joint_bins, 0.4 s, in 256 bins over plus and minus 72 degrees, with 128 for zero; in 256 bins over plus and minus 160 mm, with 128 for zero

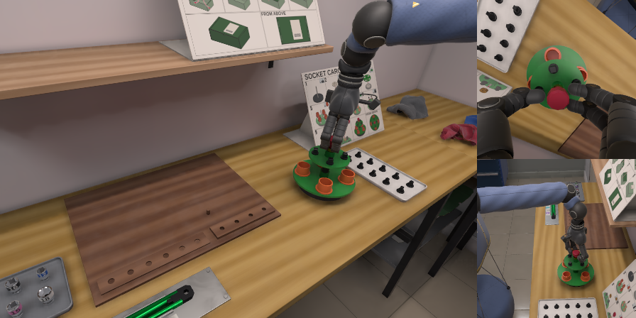R joints 149 29 -143 99 -66 46 22, 758 -288 152, -1 1 -100, -55 84 1, 35, tips 0 -30 159, 15 28 161, -15 28 160. Torso joints 359. Base. Camera 262 327 574, 71 -43 -55, -48 -87 6

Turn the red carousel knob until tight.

131 125 122 129 135 131 57 60 128 128 128 128 128 128 128 128 128 128 128 128 128
